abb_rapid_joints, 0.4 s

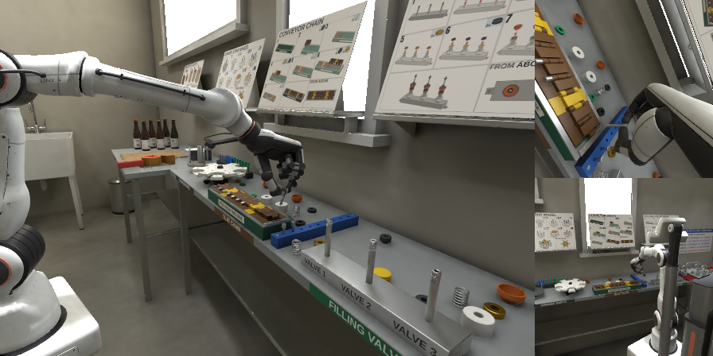R joints 29 3 100 -1 35 -51, 628 -300 120, 10 -39 -91, 99 3 9, 0, tips 24 52 154, 26 80 156, 9 64 89, -14 61 79, -31 59 72. Torso joints 267. Base. Camera 22 -755 364, 73 64 -25, 66 -75 1
MoveAbsJ [28.6,2.8,100.0,-0.9,34.6,-51.5], vmax, fine, tool0;
g_MoveTo 0.0;
Set_thumb [24.4,52.3,154.0];
Set_index [25.9,79.6,156.3];
Set_middle [8.8,64.3,89.1];
Set_ring [-14.1,61.1,79.2];
Set_little [-31.1,59.1,72.1];
Set_torso [266.8];
Set_base [0.0,0.0,0.0];

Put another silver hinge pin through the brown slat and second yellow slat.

MoveAbsJ [24.2,0.6,99.5,-22.1,44.7,-9.9], vmax, fine, tool0;
Set_thumb [25.5,59.7,150.9];
Set_index [26.9,73.3,152.6];
Set_ring [-14.2,61.4,78.6];
Set_little [-30.4,58.8,72.1];
Set_base [0.0,-0.1,0.0];
